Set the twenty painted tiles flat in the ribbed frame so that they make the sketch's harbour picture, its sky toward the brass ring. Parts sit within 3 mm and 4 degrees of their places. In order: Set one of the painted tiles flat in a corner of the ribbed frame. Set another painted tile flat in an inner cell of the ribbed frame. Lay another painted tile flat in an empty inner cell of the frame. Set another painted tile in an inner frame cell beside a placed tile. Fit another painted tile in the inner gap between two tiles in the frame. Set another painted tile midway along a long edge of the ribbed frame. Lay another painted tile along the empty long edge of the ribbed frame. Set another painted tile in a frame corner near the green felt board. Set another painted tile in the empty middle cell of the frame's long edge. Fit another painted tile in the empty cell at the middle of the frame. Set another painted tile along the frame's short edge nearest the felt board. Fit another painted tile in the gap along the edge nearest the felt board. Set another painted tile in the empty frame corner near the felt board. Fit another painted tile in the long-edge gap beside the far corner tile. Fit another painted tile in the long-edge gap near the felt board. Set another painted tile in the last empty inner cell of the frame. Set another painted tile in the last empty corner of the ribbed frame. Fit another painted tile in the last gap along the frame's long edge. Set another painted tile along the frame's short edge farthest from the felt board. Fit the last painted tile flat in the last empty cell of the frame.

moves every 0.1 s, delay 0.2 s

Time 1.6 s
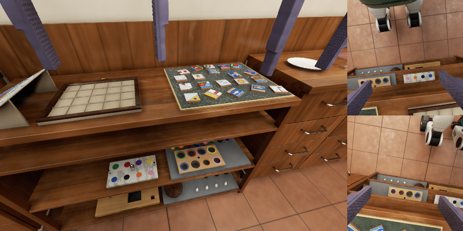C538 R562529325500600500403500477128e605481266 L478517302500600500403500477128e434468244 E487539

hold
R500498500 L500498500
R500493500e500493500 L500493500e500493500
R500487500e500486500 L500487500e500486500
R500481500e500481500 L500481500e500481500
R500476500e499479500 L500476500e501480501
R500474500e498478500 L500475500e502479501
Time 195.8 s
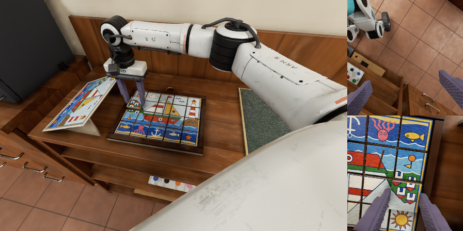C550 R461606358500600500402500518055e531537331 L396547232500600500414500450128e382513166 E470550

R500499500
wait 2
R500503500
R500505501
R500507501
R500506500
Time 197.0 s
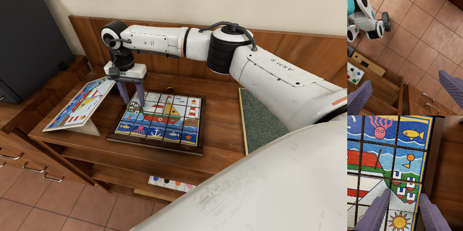C550 R460609358500600500402500518055e530539331 L396547232500600500414500450128e382513166 E470550

R500498500
R500494500
R501487499500500500540
R504477496500500500540
R508468491500500500540
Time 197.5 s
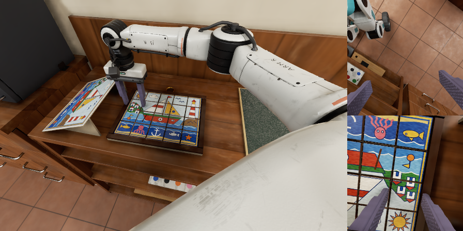C550 R460608358500600500402500518063e530538331 L396547232500600500414500450128e382513166 E470550

R518463481500500500540
R528460470500500500540
R536460461500500500540
R541461456499500499525
R538464459499500499500
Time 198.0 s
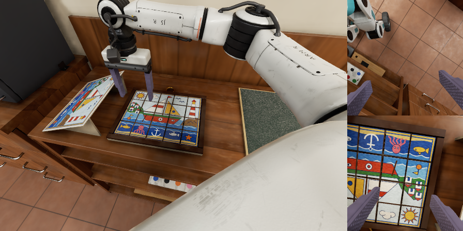C550 R468591350499600501402499518103e541530334 L396547232500600500414500450128e382513166 E470550

R530469467
R519480479
R509490490e507493499
R503496496e502494499
hold
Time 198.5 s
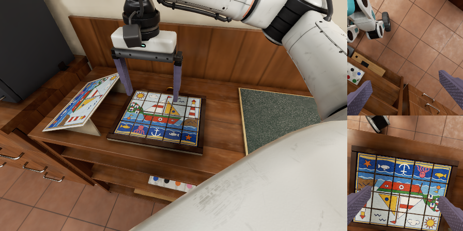C550 R485573332499600501402499518128e558523334 L396547232500600500414500450128e382513166 E470550

hold
hold
hold
hold
hold
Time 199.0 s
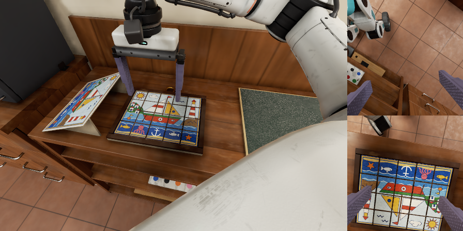C550 R486572331500600500402500518128e559522334 L396547232500600500414500450128e382513166 E470550

hold
hold
hold
hold
hold
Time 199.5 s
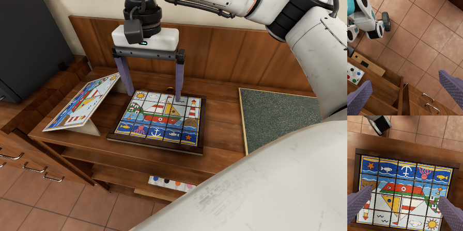C550 R486572331500600500402500518128e559522334 L396547232500600500414500450128e382513166 E470550

done
